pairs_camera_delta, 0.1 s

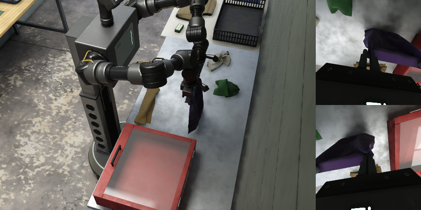R 160 -27 1694, 3 64 77, -33 73 -60, 3. L 218 -159 1803, 2 64 77, -33 73 -60, 9. Base. Camera 1545, -3 -64 -77

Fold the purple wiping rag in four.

R: position x=-22 y=+11 z=+24 rotation rx=+0.0 ry=-0.1 rz=+0.1 grip=-2 | L: position x=-21 y=+10 z=+25 grip=-2 | base forward=+0 left=+0 turn_left=+0.0
